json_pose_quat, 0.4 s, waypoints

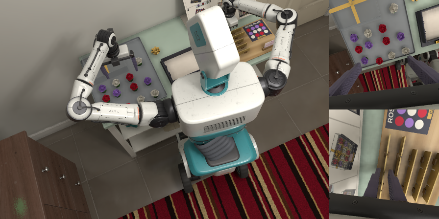R 556 -241 43, 0 0 -100, -99 -16 0, 22. L 344 356 270, 0 0 -100, 0 -100 0, 128. Base. Camera -426 207 1461, 40 0 -92, -24 -96 -11
{"right": {"position": [0.556, -0.241, 0.043], "rotation": [0.001, -0.761, 0.649, 0.000], "gripper": 0.022}, "left": {"position": [0.344, 0.356, 0.270], "rotation": [0.000, -1.000, -0.001, 0.000], "gripper": 0.128}, "base": [0.000, 0.000, 0.000]}

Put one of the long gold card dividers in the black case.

{"right": {"position": [0.556, -0.241, 0.033], "rotation": [0.002, -0.761, 0.649, -0.001]}}
